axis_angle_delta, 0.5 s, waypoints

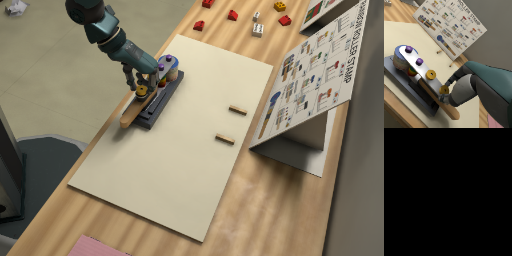R 383 -162 106, 0 0 -100, 87 -49 0, 13, tips 14 27 125, 15 66 125, 7 45 70. Base. Camera 289 -805 763, 22 59 -78, 97 -24 10

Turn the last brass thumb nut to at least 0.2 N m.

position: 0.0 0.0 0.0; gripper: 0.6; thumb: -1.6 0.6 0.0; index: 1.6 -0.5 0.0; middle: 0.0 0.0 0.0
base: 0.0 0.0 0.0
